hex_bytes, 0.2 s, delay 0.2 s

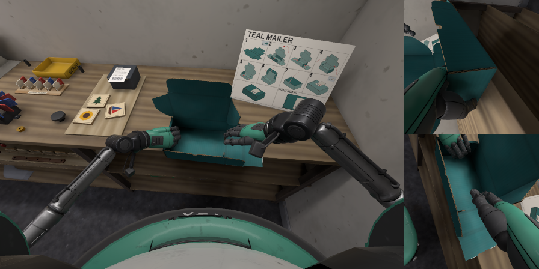R 145 445 231, 13 97 -19, -56 23 79, 30, tips 56 103 75, 27 143 97, 4 153 102, -18 145 97, -39 120 89. L -139 553 368, 0 69 72, -100 -6 6, 4, tips 14 -49 122, 21 -68 124, 4 -69 125, -12 -69 121, -27 -81 110. Base. Head -1 55. Camera 1438, 0 82 57, 100 0 0

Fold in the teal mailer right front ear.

8CC8ED87171181E972B227F580F7F0800800800800800800800800800800800800800800800800800800FFF800800800800800800800800800800800800800800800800800800800800
